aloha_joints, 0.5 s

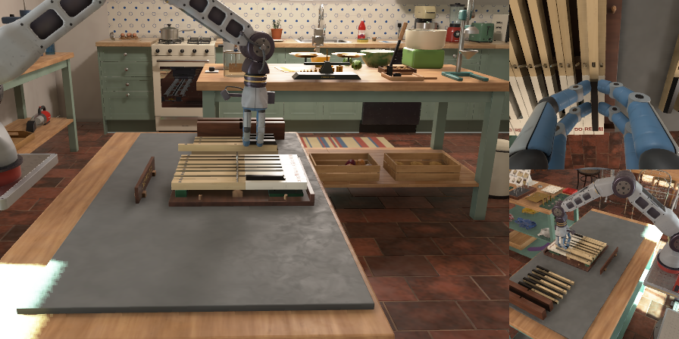R joints -18 47 77 1 58 -73, 913 205 926, -3 0 -100, 0 100 0, 5, tips 18 -10 146, 18 11 147, -18 11 146, -18 -10 146. Torso joints 409. Base. Camera 866 -1159 1286, 4 95 -31, 100 -4 1
[-0.310, 0.812, 1.344, 0.012, 1.016, -1.272, 0.04, 0.018, -0.010, 0.146, 0.018, 0.011, 0.147, -0.018, 0.011, 0.146, -0.018, -0.010, 0.146, 0.409, 0.000, 0.000, 0.000]

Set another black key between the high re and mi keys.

[-0.308, 0.839, 1.300, 0.010, 1.052, -1.265, 0.00, 0.018, 0.006, 0.139, 0.018, -0.013, 0.134, -0.018, -0.010, 0.136, -0.018, 0.012, 0.135, 0.409, 0.000, 0.000, 0.000]
